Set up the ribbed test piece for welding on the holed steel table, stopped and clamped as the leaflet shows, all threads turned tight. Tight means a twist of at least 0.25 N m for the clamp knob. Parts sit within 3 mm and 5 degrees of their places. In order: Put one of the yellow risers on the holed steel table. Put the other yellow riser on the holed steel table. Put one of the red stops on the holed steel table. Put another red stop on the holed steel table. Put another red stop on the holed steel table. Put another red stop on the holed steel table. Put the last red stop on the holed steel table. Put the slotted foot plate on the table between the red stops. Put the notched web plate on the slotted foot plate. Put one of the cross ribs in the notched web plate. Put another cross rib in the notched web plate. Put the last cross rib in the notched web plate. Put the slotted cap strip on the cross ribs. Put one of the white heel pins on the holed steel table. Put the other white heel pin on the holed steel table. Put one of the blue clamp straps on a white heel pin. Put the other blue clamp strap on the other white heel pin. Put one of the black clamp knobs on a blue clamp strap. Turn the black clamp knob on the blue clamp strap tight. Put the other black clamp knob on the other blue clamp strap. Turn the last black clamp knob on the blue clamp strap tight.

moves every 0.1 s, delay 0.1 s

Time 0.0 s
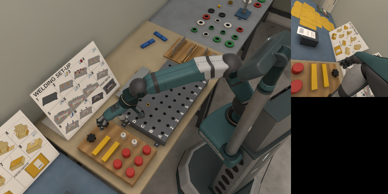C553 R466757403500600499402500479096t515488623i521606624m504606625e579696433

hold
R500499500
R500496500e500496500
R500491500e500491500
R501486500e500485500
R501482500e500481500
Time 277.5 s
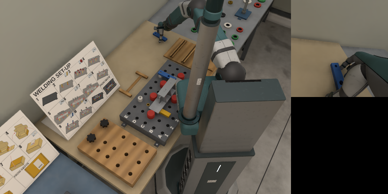C553 R520804598481598498490500599050t515503624i515592625m507544574e558690513

R485500479500496500500
R487500477500496500500
R491500476500497500500i500498500
R494498477500498500500t500506500i500499500
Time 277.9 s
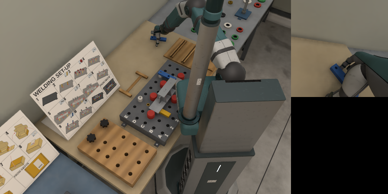C553 R515804590482598498485500599049t515503624i515591625m507544574e554686511

R499488489t500512500
R503478503501500500500t500512500
R507480514501502500500t500511500
R509490518501502500500t501503500i501491501
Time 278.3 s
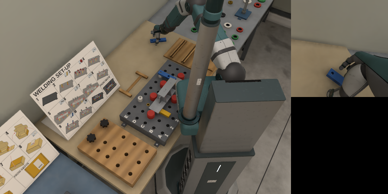C553 R515798587481598499484498599038t515514624i515591625m507544574e554680508

R506497514501502500500t500501500i500495500
R502499507t500501500i500489500
Ri500490500
Rt500502500i500495500
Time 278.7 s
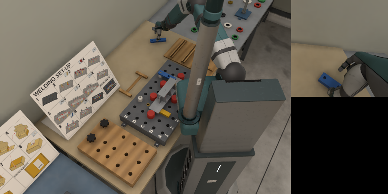C553 R516797592481598500486498599031t515517624i515582626m507544574e556681509

Rt500502500i500495500
Rt501509499i501490499m500500499
Rt501500500i500498500m500500501
R499503500500500500500t500499500
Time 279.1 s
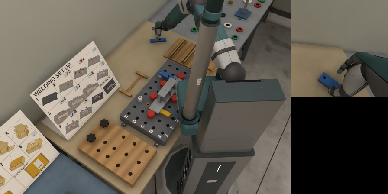C553 R517797592481598500486498599021t515521624i516572625m507544573e556681509

R498507500i499504500
R498512499
R499515499
R500516499
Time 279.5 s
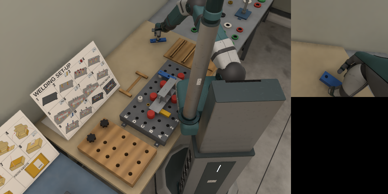C553 R516801591481598500486498599026t515519624i515575625m507544575e555684510

R500514500
R500509500
hold
Rt500506500i500495500
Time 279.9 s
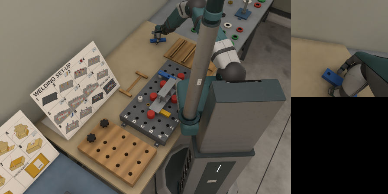C553 R516804591481598500486498599026t515519624i515575625m507544575e555687511

hold
Ri500495500
Ri500495500
Rt500505500i500495500
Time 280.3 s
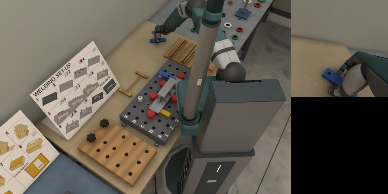C553 R516804591481598499486498599022t515520624i515570625m507544575e555686511

Rt500501500i500495500
Ri500495500
Rt501505499i501496499m500500499
Rt501514498i502489497m500500497
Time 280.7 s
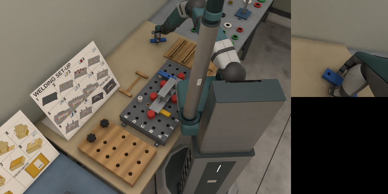C553 R516804591481598499486498599020t515519624i515565626m507544574e555686511

Rt502524494i503481493
Rt503531491i504476490m500500497
Ri503481491m500500497
R500501502t503528491i503479491m500500497
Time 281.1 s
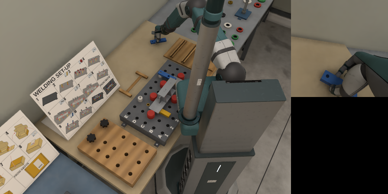C553 R516804591481598499486498599013t515524624i518559624m507544571e555686511

R500496502m500500497
R500486502m500500497
R502474501501501501500t502524493i504481492m500500497
R506467501501504503500t502519495i503484494m500500497
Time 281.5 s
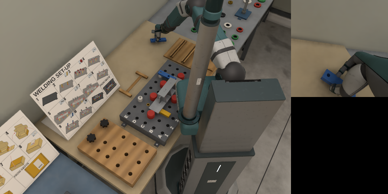C553 R516799592481598500486498599012t515525624i517560624m507544567e555683510

R513467504500508505500t502522494i503481492m500500497
R518470506499511507500t503525492i502478490m500500497
R520475507499513508500t503526492i503477490m500501498
R520479506500513508500i502477489
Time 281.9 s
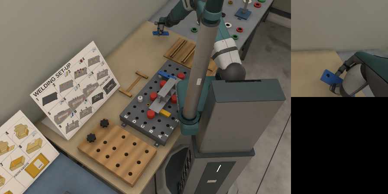C553 R521788593473596502499497600012t515525624i518560624m507544564e559675507

R521480507500512508500
R519481507501511507500
R516485505501509506500
R511490503501506504500
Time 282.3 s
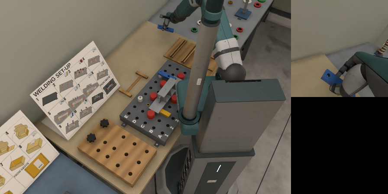C553 R528780596463593508515497599012t515525624i516560624m507545563e563669506

R505496501
hold
hold
hold
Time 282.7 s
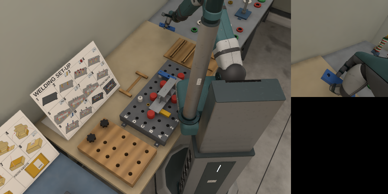C553 R530779597461592510519497598012t515525624i516560624m507545563e565668505

B499500499
B495500497
B488500493
B482500489
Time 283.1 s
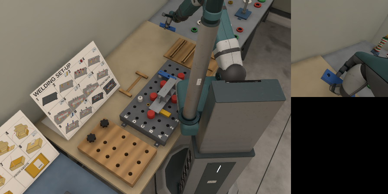C553 R532779596462592510520497598012t515525624i516560624m507545563e566668503

B476500485
B469500482
B463501478
R501498499 B458501474
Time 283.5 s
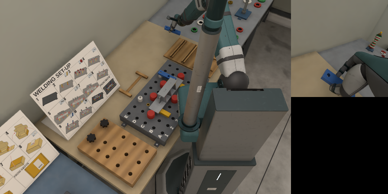C553 R541779586462592512525497597012t515525624i516560624m507545563e570668492

B453501472
R501499500 B448501470
B443502465
B439502462
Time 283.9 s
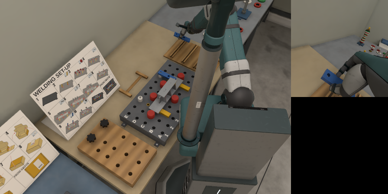C553 R556779568464592516533497594012t515525624i516560624m507545563e577668472

R502499499 B435502461
B432503459
B429503456
B426503456
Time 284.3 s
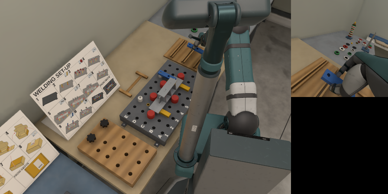C553 R574779543466592520545497589012t515525624i516560624m507545563e583668445

B424503455
Rt501526492 B423503453
B423504453
B422504453
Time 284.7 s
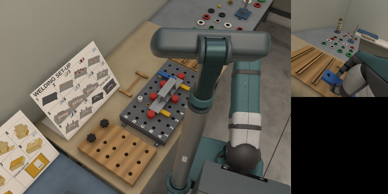C553 R590779512469592524556497583012t514525624i516560624m507545563e585668414

B422504453
B423503455
B425503455
B426503456
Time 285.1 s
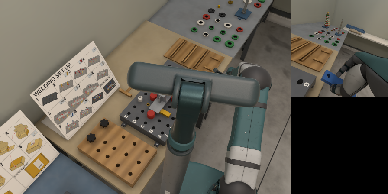C553 R600778483472592528565497576012t514525624i516560624m507545563e584668390

B428503456
B432503459
B435503461
B438503463
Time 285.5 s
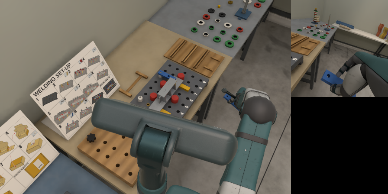C553 R608779447476592532575497566012t513525624i516560624m507545563e579668354

R500499500 B443502466
Rt504526492 B447502470
B452502472
B457502474
